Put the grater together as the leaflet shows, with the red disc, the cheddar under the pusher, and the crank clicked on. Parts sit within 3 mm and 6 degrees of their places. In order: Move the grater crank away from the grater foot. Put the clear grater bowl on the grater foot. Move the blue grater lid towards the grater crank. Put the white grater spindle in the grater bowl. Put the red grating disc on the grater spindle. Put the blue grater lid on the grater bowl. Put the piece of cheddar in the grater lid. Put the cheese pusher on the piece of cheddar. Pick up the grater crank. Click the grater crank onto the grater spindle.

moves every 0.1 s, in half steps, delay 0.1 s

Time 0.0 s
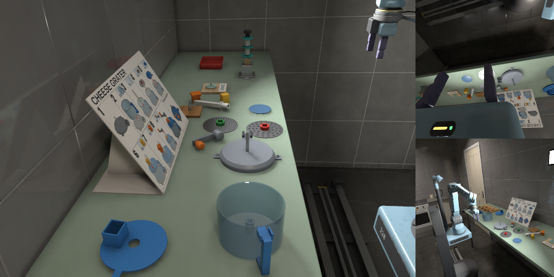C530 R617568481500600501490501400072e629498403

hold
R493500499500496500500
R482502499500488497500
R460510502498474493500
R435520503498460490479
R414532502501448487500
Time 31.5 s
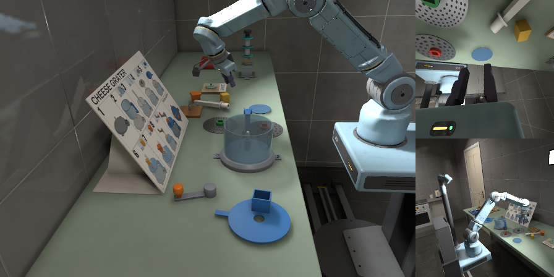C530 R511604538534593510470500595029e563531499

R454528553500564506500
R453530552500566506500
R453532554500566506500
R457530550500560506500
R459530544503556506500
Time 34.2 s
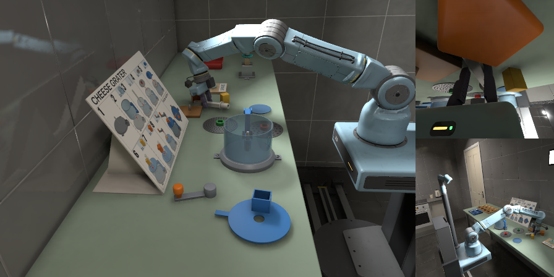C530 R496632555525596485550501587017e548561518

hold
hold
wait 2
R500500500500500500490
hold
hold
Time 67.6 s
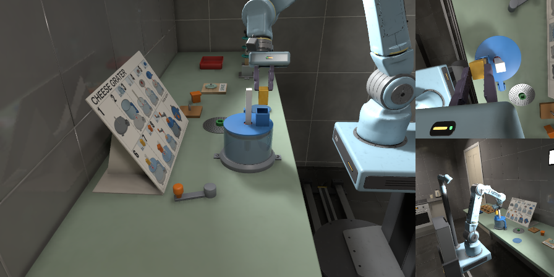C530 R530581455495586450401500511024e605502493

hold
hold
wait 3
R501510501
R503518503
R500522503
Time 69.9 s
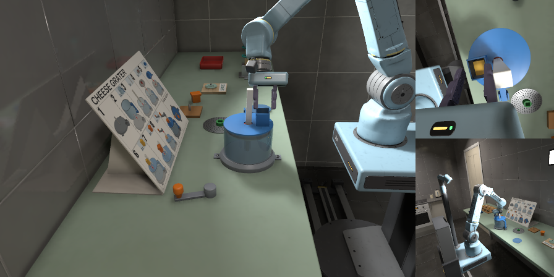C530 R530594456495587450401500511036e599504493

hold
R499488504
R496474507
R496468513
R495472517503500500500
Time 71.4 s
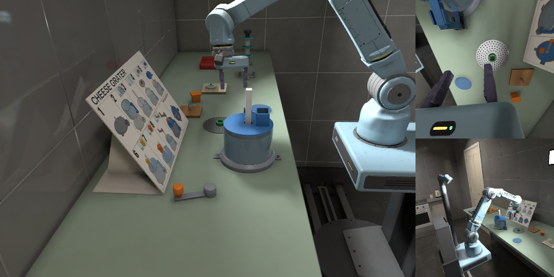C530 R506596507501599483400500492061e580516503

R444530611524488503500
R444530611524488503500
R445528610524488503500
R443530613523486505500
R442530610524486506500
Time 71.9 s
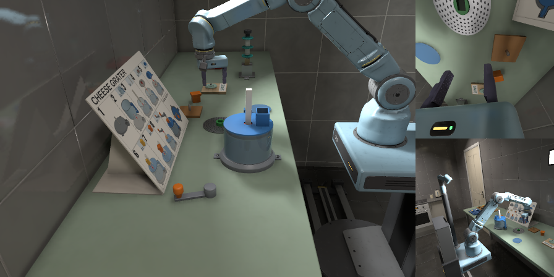C530 R490604537499600505402500480061e566530512

R445530607523488507500
R448532601521488506500
R452532594519490506500
R463526567514492505500
R478518539510494504500
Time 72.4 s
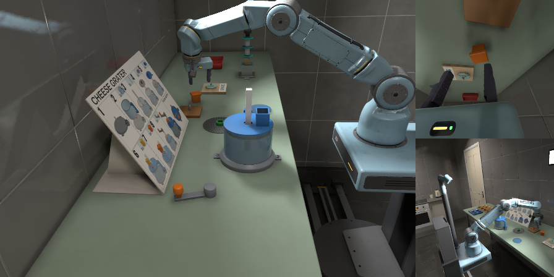C530 R477612563493597522404500470061e555548521

R489508515504498504500
hold
hold
hold
hold
R500500500
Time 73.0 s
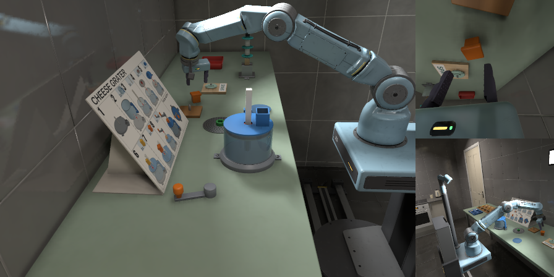C530 R476613565491597524405499470061e555549522

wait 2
R499512501
R499524504
R497540506
R497544506
R499544504
R502536504
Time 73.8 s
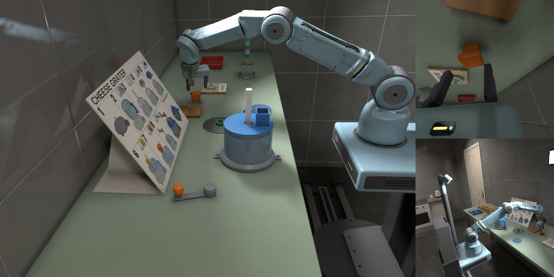C530 R475622566492597524405499470061e553554523

R502526504
R502518504
hold
hold
hold
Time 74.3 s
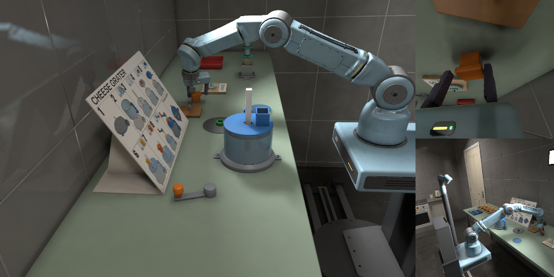C530 R476627567491597524405499470061e552555524

R500500500500500500477
hold
hold
hold
hold
R500500500500500500493
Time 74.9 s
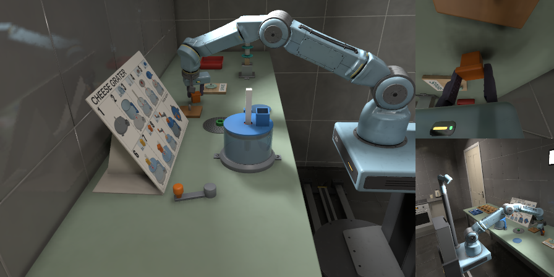C530 R476627567491597524405499470041e552555524

hold
hold
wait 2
R500492500
R501484499
R511480491500494500500
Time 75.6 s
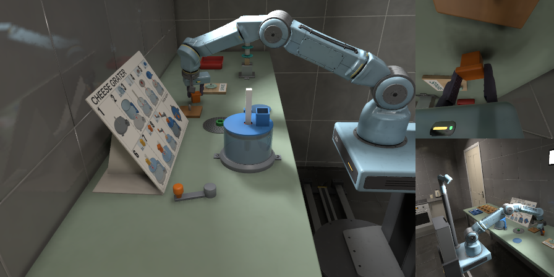C530 R476626567491597524405499470041e553554524

R522478479500488500500
R536468455500480500500
R551458430501474499500
R560454414501474499500
R565454408500474500500
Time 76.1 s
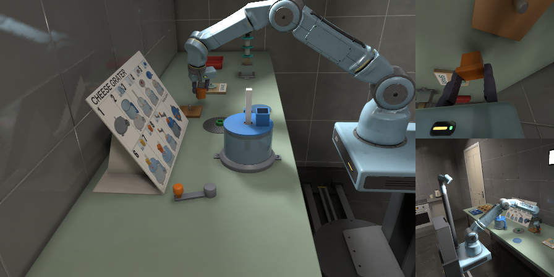C530 R485618555487596523411499454041e563534516

R568458405499476499500e571414462
R567462407499476499500
R568466405499476499500
R572468403500478500500
R572470403501480499500
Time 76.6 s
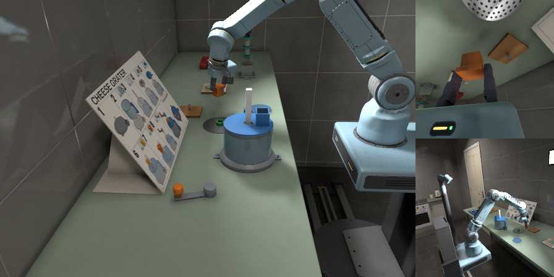C530 R504607530482596519424499435041e583514505

R572472406500480497500
R571474405499478499500
R569474404500478500500
R569474398500478500500
R565472400499478499500
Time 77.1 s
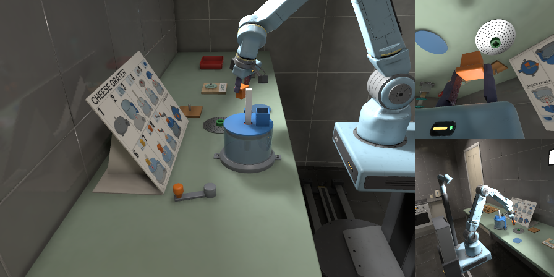C530 R524600504479596516438500421041e603503495

R561470398499476499500
R553466394499474499500
R539460392500470500500
R525454390500466500500
R504450392500464500500
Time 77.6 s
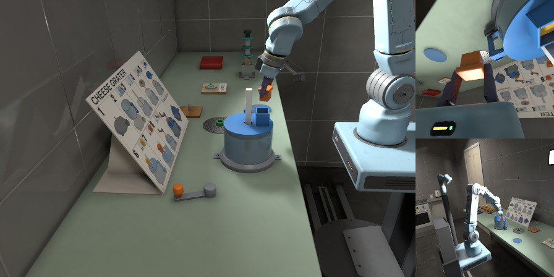C530 R538590475475596510460500408041e618498490

R486450397499464499500
R472466412499466499500
R466486434500472500500
R473508462500482500500
R486522482500490500500
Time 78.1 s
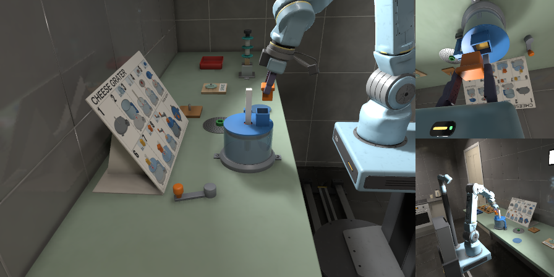C530 R534581452474597503489500401041e612500486

R496518496
R499506499
hold
hold
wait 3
R501508501
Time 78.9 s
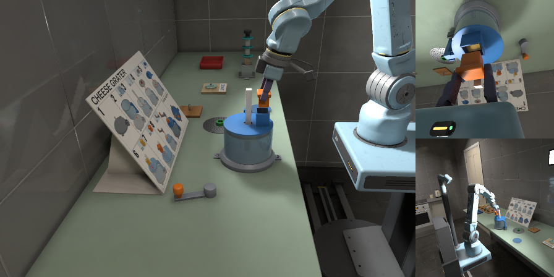C530 R532584451474597502492500400041e610500486

R501516501
R500518500
R500516500499498499500
R500514500
R499512501500500500500
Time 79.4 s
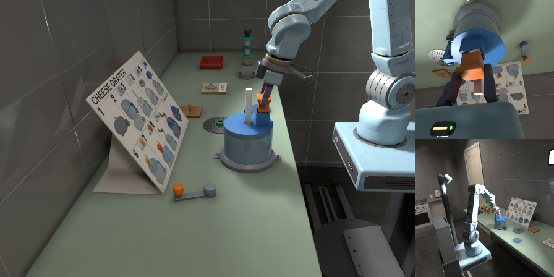C530 R533589451475597501492499400041e608501485

R497510503
R496510504
R496510504
R499510501
R503510497
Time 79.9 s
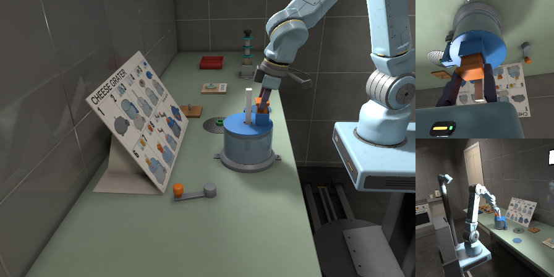C530 R532591452474597502492500400041e607502485

R504508496
hold
R501500499
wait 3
R500500500500500500512
hold
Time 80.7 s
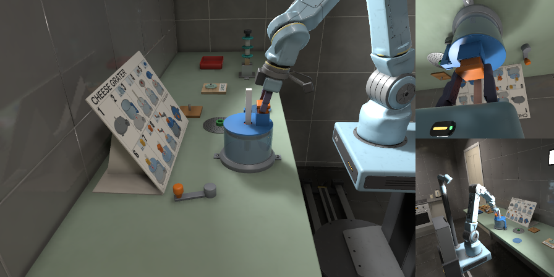C530 R533592451474597502492500400041e607502484

hold
hold
hold
hold
R500488497
R501474493
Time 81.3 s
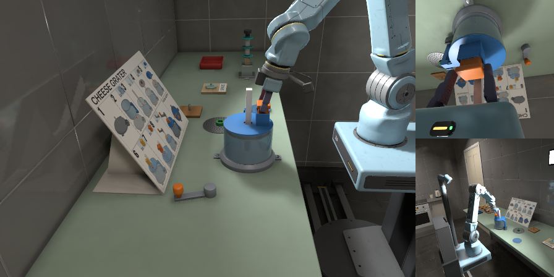C530 R533592451474597502492500400053e607502485

R503452494
R503432497500502500500
R494416492500510497500
R481416480498520496497
R462444465498536493500
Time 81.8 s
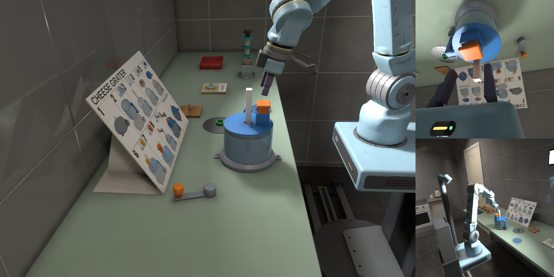C530 R532575449476597503487500401053e611500485

R447480454498548490500
R431522445497558489500
R428552442495562490500
R431572442494560492500
R432582443493558490500
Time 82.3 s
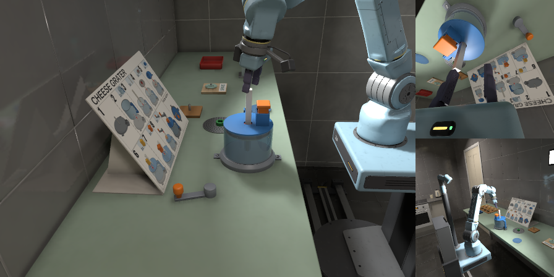C530 R517577435487599509442500419050e588513471

R435586446491554492500
R438590449491552495500
R441594449490552496500
R443594453491548498500
R447588457491542498500e441590470
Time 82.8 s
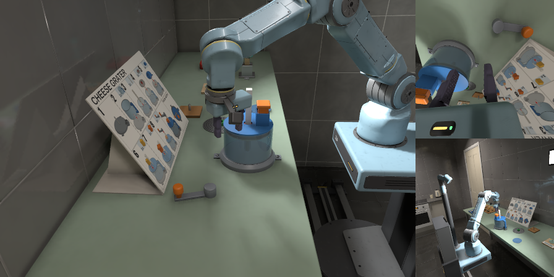C530 R500601421498600504410500457050e568536458

R455580464493536499500e451582479
R469556477494524500500
R484536488497514500500
R494518495497506500500
hold
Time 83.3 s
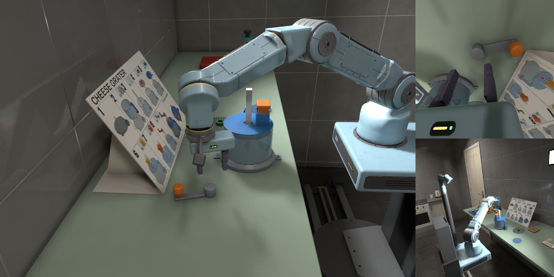C530 R491617414500600500402500481050e560550454

hold
hold
hold
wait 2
R499512501
R499524501
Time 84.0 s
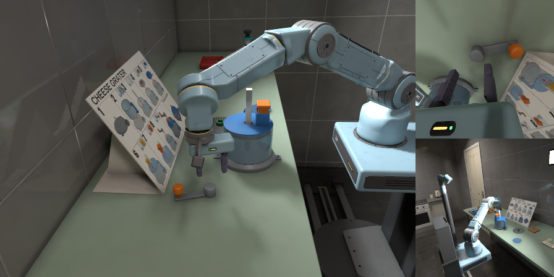C530 R491617414500600500402500481050e560550454

R500538500
R500544500
R500544500
R500538500
R503526500
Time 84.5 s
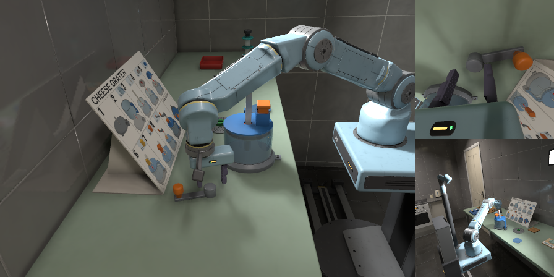C530 R491628414500600500402500481050e559554453

R504518501
R504508501
hold
hold
R500500500500500500476
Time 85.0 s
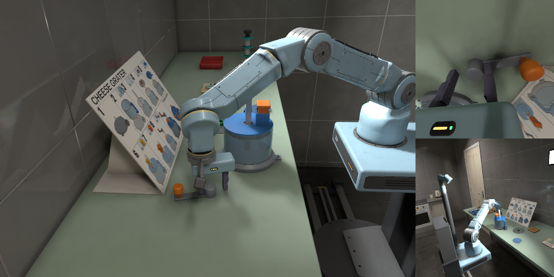C530 R492631414500600500402500481050e559554453

hold
hold
hold
hold
hold
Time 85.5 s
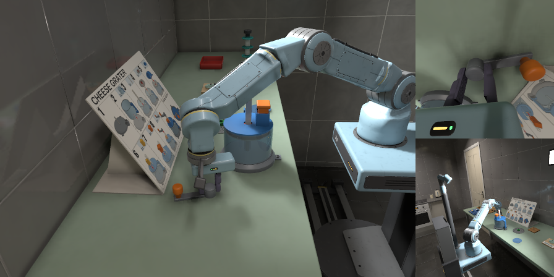C530 R492631414500600500402500481031e558554453

hold
R500500500500500500490
hold
hold
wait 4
R500482500
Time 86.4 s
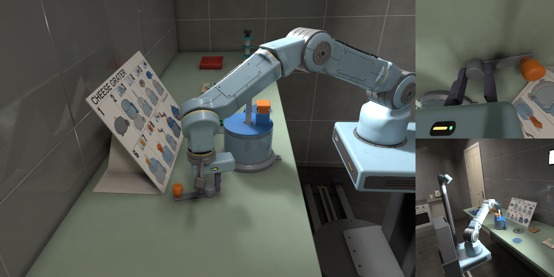C530 R492631414500600500402500481030e558554453

R501460501500496500500
R510428512500486500500
R520406526500476500500
R533390541500464500500
R540390548500454500500
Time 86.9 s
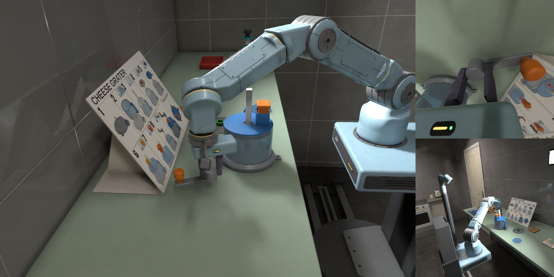C530 R495614418500600499405499468030e565540459

R546392556500448500500
R551398560501444499500
R554402563501440499500
R555404567500436500500
R558408570500432500500
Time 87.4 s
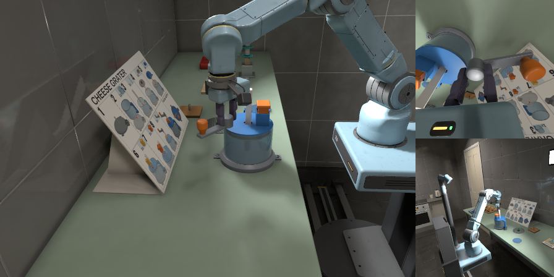C530 R508586434499600500434499425030e580518475

R558418572501432499500
R557434568501434499500
R548454557499444499500
R531484540500462500500
R518506522501478499500
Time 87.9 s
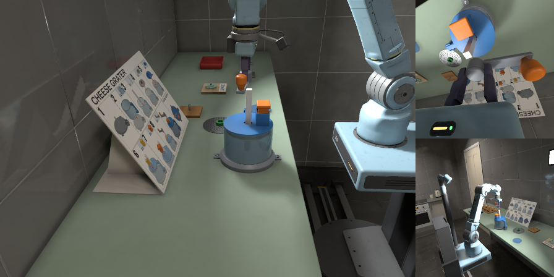C530 R522568451499600499485499401030e596506487

R506510508
hold
R500500500
hold
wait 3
R501512501
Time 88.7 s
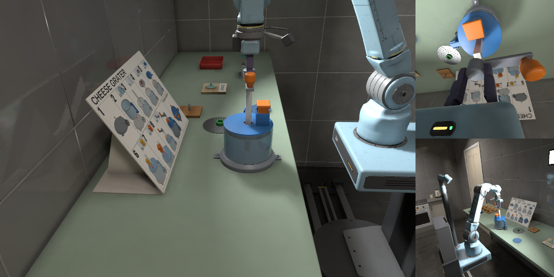C530 R524570453500600500492500400030e596506487

R501524501
R500530500
R500526500
R501524501
R500520500
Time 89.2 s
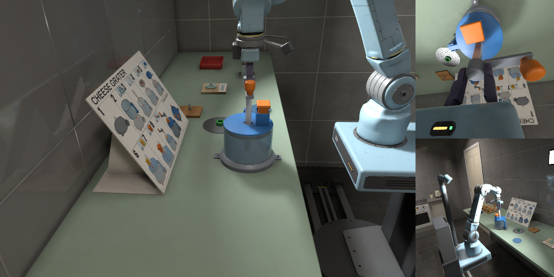C530 R524576453500600500492500400030e595506487

R500520500
R500518500500502500500
R500518500
R497516500
R499510499
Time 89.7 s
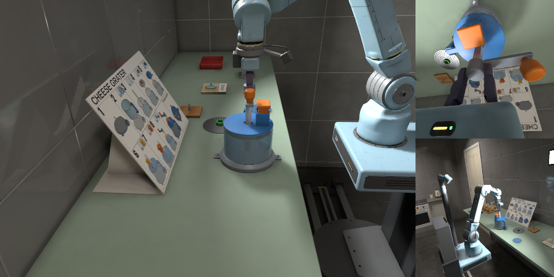C530 R524581453500600500491500400030e594507487

R500504500
hold
hold
R500510500
R500516500
R500524500e490506507
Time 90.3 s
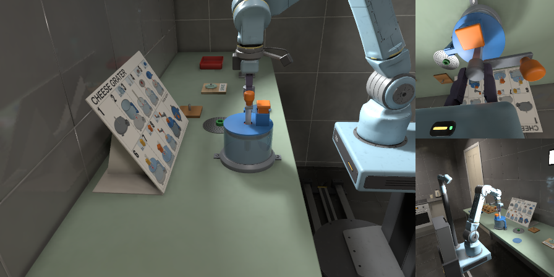C530 R523581453499600500491500400030e594507487

R500530500
R500536500
R500540500
R500542500
R499538501
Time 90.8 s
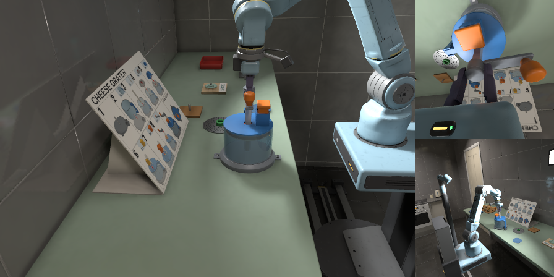C530 R524582453498600501491501400031e593507488

R499530501
R500520500
R500512500
R500504500
R500502500
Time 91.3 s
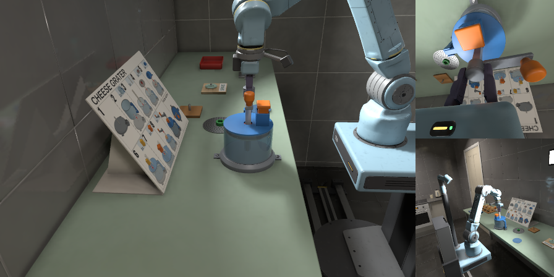C530 R523582453499600500491500400030e593508488

hold
hold
R501498501497500497500
R500496503494500497500
hold
R501496499
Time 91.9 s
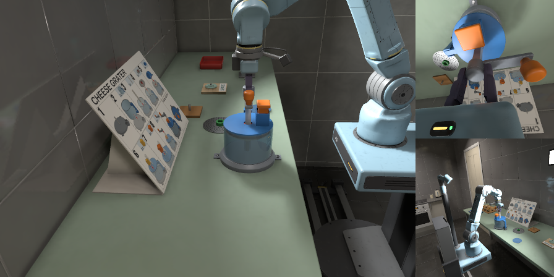C530 R523582454500600498491498400030e593507489

R501496499499500499500
R501498499
R501502499
R500504497
R499504499
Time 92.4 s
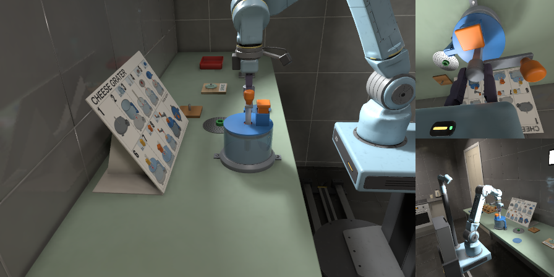C530 R523582454501600498491498400030e593507489

R500504500
hold
hold
hold
R499504499499500499513
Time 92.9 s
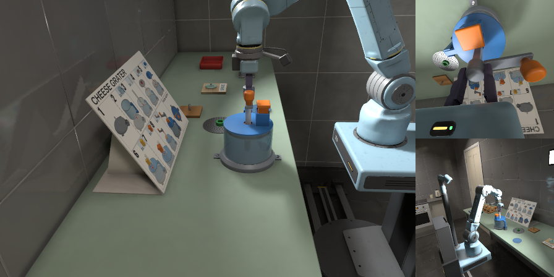C530 R523582454501600498491498400030e593507489

hold
R500504500
hold
R501504501500500500500
hold
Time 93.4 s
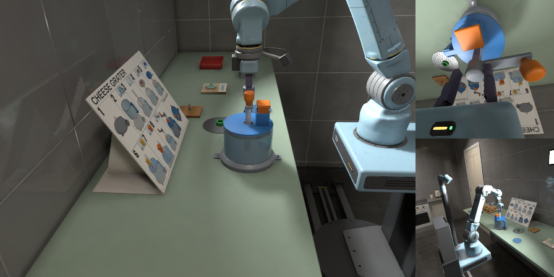C530 R523582453501600498491498400044e593507489

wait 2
R499502501
R499498501
R499498499
R500498497
R500498497
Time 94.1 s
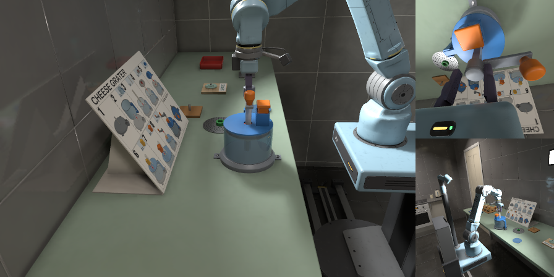C530 R523582453501600498491498400044e593508488

R500494497
R500484500
R501470501
R510450501
R520432499
